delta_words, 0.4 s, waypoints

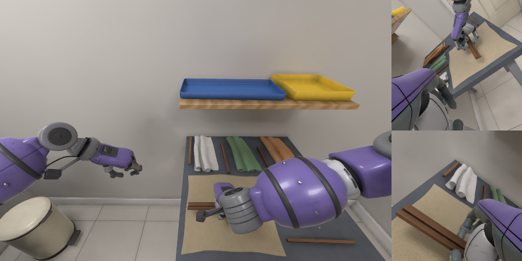R 77 504 261, 0 100 0, 1 0 100, 8, tips 17 30 107, 18 62 108, 6 44 64, -10 42 57. L -226 415 322, 1 99 17, -99 3 -16, 10, tips 18 -29 107, 18 -65 108, 6 -43 75, -10 -40 66. Base. Head 0 36. Camera 542, 0 58 81, 100 0 0

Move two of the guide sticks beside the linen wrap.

R right 30 down 19 away 3 tipaway 0 close 8t500502498i500495498m500500500r500499501 L right 0 open 1t500500500i500500500m500500500r500500500 B500500500 E501500
